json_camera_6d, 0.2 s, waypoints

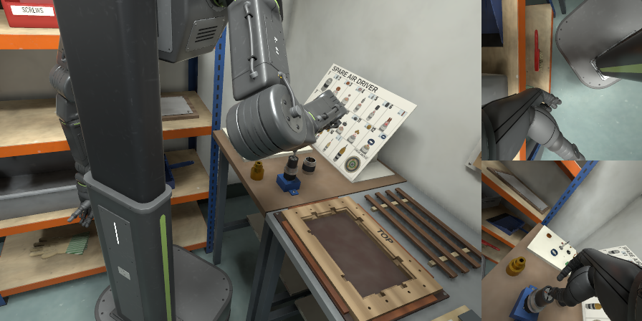R 152 -41 870, -9 77 63, -16 -64 75, 6, tips 12 26 104, 13 53 106, 6 36 63, -8 34 55, -18 33 50. L -551 209 1030, -41 86 -31, -5 -36 -93, 81, tips 13 10 103, 18 -89 104, 3 -90 105, -11 -90 102, -24 -88 86. Base. Camera 1375, 9 -83 -55
{"right": {"position": [0.152, -0.041, 0.870], "rotation": [-0.983, 0.031, -0.182, -0.160, -0.637, 0.754], "gripper": 0.006, "thumb": [0.012, 0.026, 0.104], "index": [0.013, 0.053, 0.106], "middle": [0.006, 0.036, 0.063], "ring": [-0.008, 0.034, 0.055], "little": [-0.018, 0.033, 0.050]}, "left": {"position": [-0.551, 0.209, 1.030], "rotation": [0.912, 0.366, -0.185, -0.045, -0.358, -0.933], "gripper": 0.081, "thumb": [0.013, 0.010, 0.103], "index": [0.018, -0.089, 0.104], "middle": [0.003, -0.090, 0.105], "ring": [-0.011, -0.090, 0.102], "little": [-0.024, -0.088, 0.086]}, "base": [0.000, 0.000, 0.000]}

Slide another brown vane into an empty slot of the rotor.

{"right": {"position": [0.153, -0.049, 0.873], "rotation": [-0.981, 0.037, -0.189, -0.170, -0.631, 0.757], "gripper": 0.006, "thumb": [0.012, 0.026, 0.104], "index": [0.013, 0.053, 0.106], "middle": [0.006, 0.036, 0.063], "ring": [-0.008, 0.034, 0.055], "little": [-0.018, 0.033, 0.049]}, "left": {"position": [-0.551, 0.209, 1.030], "rotation": [0.912, 0.367, -0.185, -0.045, -0.359, -0.932], "gripper": 0.081, "thumb": [0.013, 0.010, 0.103], "index": [0.018, -0.089, 0.104], "middle": [0.003, -0.090, 0.105], "ring": [-0.011, -0.090, 0.102], "little": [-0.024, -0.088, 0.086]}, "base": [0.000, 0.000, 0.000]}
